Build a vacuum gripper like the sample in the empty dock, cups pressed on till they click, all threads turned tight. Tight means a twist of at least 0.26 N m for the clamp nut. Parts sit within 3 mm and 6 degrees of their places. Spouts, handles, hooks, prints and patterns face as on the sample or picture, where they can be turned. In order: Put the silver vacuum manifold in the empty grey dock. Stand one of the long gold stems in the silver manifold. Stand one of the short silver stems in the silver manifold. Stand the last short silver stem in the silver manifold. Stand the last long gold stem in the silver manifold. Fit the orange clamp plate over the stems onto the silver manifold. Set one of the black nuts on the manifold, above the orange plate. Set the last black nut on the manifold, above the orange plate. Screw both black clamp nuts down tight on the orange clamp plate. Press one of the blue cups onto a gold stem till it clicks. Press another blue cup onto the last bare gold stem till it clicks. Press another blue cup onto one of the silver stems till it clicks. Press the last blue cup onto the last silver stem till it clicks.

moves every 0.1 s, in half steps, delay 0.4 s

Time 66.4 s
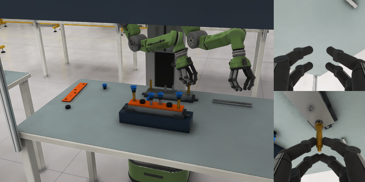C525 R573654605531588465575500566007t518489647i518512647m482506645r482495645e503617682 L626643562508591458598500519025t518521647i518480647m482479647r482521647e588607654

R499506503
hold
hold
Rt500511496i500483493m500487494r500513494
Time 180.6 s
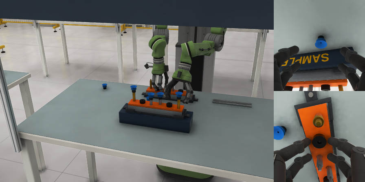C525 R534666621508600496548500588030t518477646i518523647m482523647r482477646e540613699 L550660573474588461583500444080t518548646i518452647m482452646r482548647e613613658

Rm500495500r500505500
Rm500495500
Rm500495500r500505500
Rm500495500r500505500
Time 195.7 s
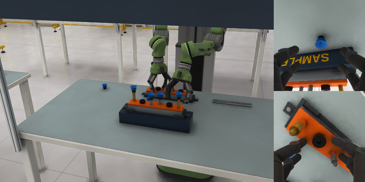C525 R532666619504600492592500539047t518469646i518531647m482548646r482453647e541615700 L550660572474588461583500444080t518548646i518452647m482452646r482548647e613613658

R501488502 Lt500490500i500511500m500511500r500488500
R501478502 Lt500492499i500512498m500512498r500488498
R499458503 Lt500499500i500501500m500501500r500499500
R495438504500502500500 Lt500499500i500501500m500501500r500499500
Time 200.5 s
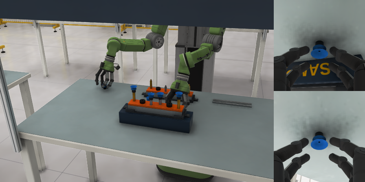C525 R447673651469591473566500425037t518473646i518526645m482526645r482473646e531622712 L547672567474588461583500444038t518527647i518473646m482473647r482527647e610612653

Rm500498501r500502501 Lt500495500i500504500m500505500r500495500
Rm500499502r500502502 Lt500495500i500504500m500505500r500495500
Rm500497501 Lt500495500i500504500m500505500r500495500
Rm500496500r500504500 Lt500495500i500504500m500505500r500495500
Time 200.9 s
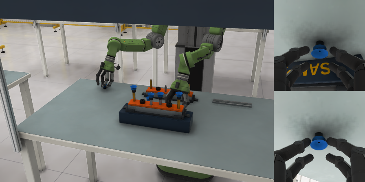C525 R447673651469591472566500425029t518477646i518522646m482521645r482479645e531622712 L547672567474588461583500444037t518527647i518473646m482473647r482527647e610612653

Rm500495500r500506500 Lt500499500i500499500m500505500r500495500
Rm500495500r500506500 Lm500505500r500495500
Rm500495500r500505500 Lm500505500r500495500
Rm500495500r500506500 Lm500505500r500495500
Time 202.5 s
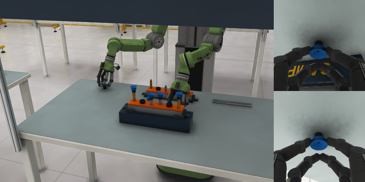C525 R447673651469591472566500425025t518479646i518520646m482507647r482494647e531622712 L547672567474588461583500444022t518516646i518479646m482495645r482505645e610612653

R504464500t500529485 L503482501
R522446494 L503470501
R544432486 L503464501
R575434477 L503464501
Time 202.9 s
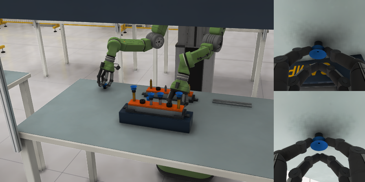C525 R447672651469591472566500425021t518482645i518518645m482505646r482496646e531622712 L547672567474588461583500444020t518515645i518479646m482495645r482504645e610612653

R598442468 L503466501
R610452462 L503476501
R616456460 L503486501
R617460462 L503492501
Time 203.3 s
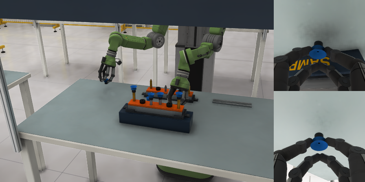C525 R452662649468591472566500425021t518482645i518518645m482505646r482496646e532621712 L547667567474588461583500444020t518515645i518479646m482495645r482504645e610612653

R617462462
R616464460
R616468460
R614472461500498500500
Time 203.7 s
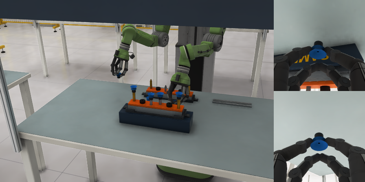C525 R474651642468591473566500425021t518482645i518518645m482505646r482496646e539621716 L547662567474588461583500444020t518515645i518479646m482495645r482504645e610612653

R608478466
R587490473
R561502481
R533512489
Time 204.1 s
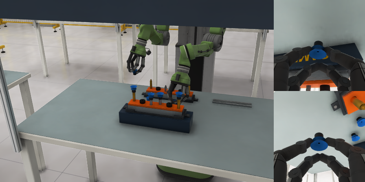C525 R498643633468591472566500425021t518482645i518518645m482505646r482496646e542620716 L547662567474588461583500444020t518515645i518479646m482495645r482504645e610612653

R512516497
R503510501
hold
hold
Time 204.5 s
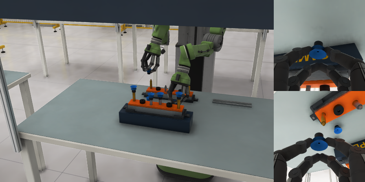C525 R516641627467590473566501425021t518482645i518518645m482505646r482496646e543619713 L548662567474588461583500444020t518515645i518479646m482495645r482504645e610612653

R503510501497500499500
R503520501
R503522501499500498500
R501516502
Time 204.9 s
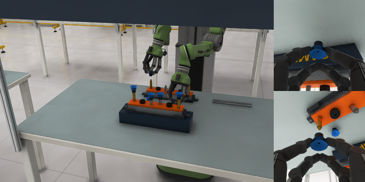C525 R518643626468591472566501425021t518482645i518518645m482505646r482496646e543619713 L547662567474588461583500444020t518515645i518479646m482495645r482504645e610612653

R501508502
hold
L501498502
hold
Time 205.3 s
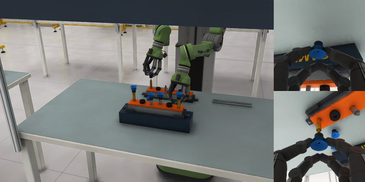C525 R518647626469591472566499425021t518482645i518518645m482505646r482496646e543620715 L548662567474588461583500444020t518515645i518479646m482495645r482504645e610612653

hold
R501500502
R502502504
R502504504
R501506502
R501508502
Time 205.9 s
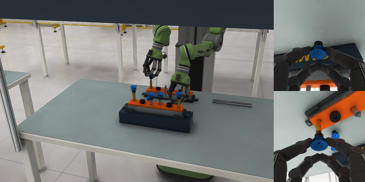C525 R518648626469591472566499425021t518482645i518518645m482505646r482496646e543620715 L547662567474588461583500444020t518515645i518479646m482495645r482504645e610612653

R501508502
R501508502
R503508501
R503508501
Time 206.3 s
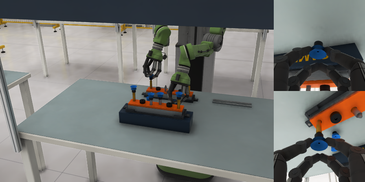C525 R518649626469591472566499425021t518482645i518518645m482505646r482496646e543621716 L547662567474588461583500444020t518515645i518479646m482495645r482504645e610612653

R501510502
R501512502
R501516502
R501518502
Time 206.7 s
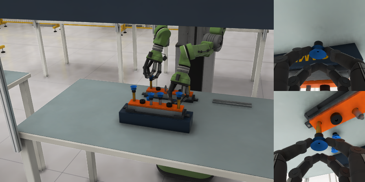C525 R518651626469591471566499425020t518482645i518518645m482505646r482496646e543621716 L547662567474588461583500444020t518515645i518479646m482495645r482504645e610612653

R499520503
R500520504
R502518504
R502512504
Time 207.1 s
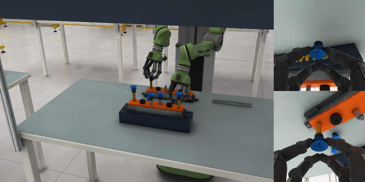C525 R518651626469591471566499425020t518482644i518518645m482505646r482496646e543621716 L548662567474588461583500444020t518515645i518479646m482495645r482504645e610612653

R500504504
Lt500471484i500544473
R501504502
hold
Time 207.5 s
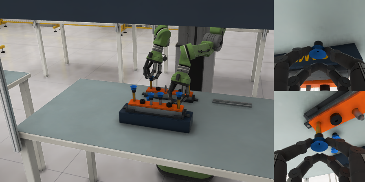C525 R518652626469591471566499425020t518482644i518518645m482505646r482496646e543621716 L548662567474588461583500444020t518515645i518479646m482495645r482504645e610611653

hold
R501498502
hold
hold
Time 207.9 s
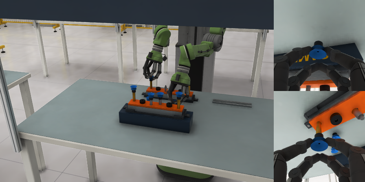C525 R518651626469591472566499425020t518482644i518518645m482505646r482496646e543621716 L547662567474588461583500444020t518515645i518479646m482495645r482504645e610612653

hold
hold
hold
R501498502m500459466r500542465 Lm500538469r500461468
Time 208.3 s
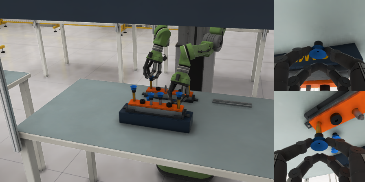C525 R518651626469591472566499425020t518482645i518518645m482505646r482496646e543621716 L547662567474588461583500444020t518515645i518479646m482495645r482504645e610612653

Rm500460466r500541465 Lm500537469r500462468
Lr500463469
Rt500522490i500467483m500469477r500532476 Lr500462469
Rt500508497i500488496m500491494r500510494 Lm500538470
Rt500499500i500500501m500504500r500496500 Lm500537470r500463469
Rt500499500i500501500m500505501r500494501 Lm500538470r500462469
Rt500499500i500501500m500506501r500494501 Lm500537470r500463469
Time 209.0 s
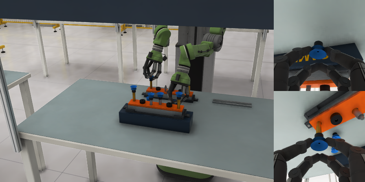C525 R518651626469591472566499425020t518482645i518518645m482505645r482496646e543621716 L547662567474588461583500444020t518515645i518479646m482495645r482504645e610612653

Rt500499499i500502499 Lm500538470r500461469
Rt500494500i500505500m500507500r500493500
Rt500488501i500511500m500514500r500486500
Rt500490501i500508501m500516500r500483500
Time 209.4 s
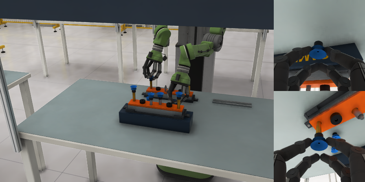C525 R518651626469591472566499425025t518479645i518520646m482509646r482492646e543621716 L547662567474588461583500444020t518515645i518479646m482495645r482504645e610612653

Rt500496501i500504501m500512500
R503498503t500501501i500499501 L502498504
R505490506t500504501i500497501 L507492510
R509480511t500504500i500498500m500500501 L511486519
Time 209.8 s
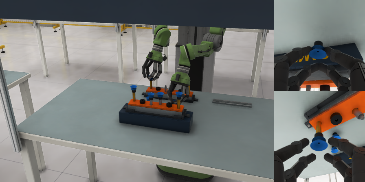C525 R518651626469591472566499425041t518471646i518527646m482520646r482482647e543621716 L547662567474588461583500444020t518515645i518479646m482495645r482504645e610612653

R515464513 L519476531
R515454509500498500500m500499500r500501500 L525468544
R506464493501496502500 L533460557
R493486475501492502500 L540454568
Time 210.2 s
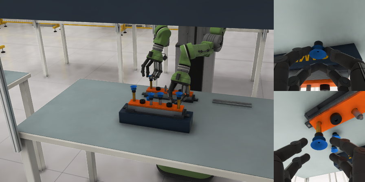C525 R518650627469591471566499425041t518471647i518528647m482528646r482472647e543621716 L548661568474588461583500444020t518515645i518479646m482495645r482504645e611612654

R477508451499488503500 L542454573
R467524434499486503500 L543456575
R460534422498484501500 L543456575
R457540416496482502500 L542460573
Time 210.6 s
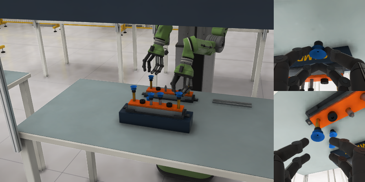C525 R520643626469591471568500427039t518473646i518527647m482527646r482472647e543619715 L554654578474588461583500444020t518515645i518479646m482495645r482504645e615616661

R457544416497482503500 L537468567502498499500
R461544421497482503500 L530478556
R469540437496486502500 L522494538
R475534456496490500500 L513508523
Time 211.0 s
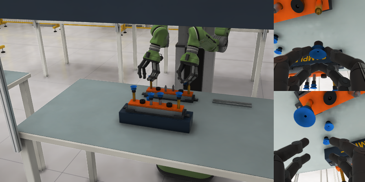C525 R513648611472590468576500434039t518473646i518527647m482527646r482473647e542619705 L563644594473588461583500444020t518515645i518479646m482495645r482504645e623619672

R486526474 L506512513
R492518488498498501500 L503512505
R497510499 L501506502
hold
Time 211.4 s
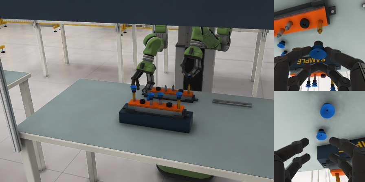C525 R505657596474590464582501443039t518473646i518527647m482527646r482473647e538618693 L569641604474588461584500445020t518515645i518479646m482495645r482504645e629620680

hold
hold
R499510494 L504510498
R497526484 L505522497
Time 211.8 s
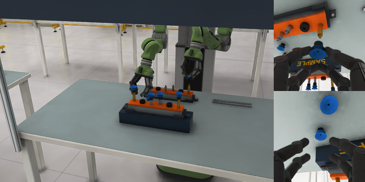C525 R503661593474589463583501445039t518473646i518527647m482527646r482473647e537617691 L569643605474588461583500445020t518515645i518479646m482495645r482504645e631621682

R492540477 L504524498497502499500
R489546476499500498500 L503518501
R491540484 L501510502500500500500
R494524492
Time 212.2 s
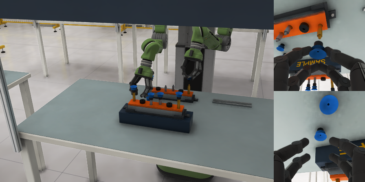C525 R503663592474589463583501445039t518473646i518527647m482527646r482473647e537617690 L569645604474588461584500445020t518515645i518479646m482495645r482504645e631621682

R497510499
hold
hold
hold
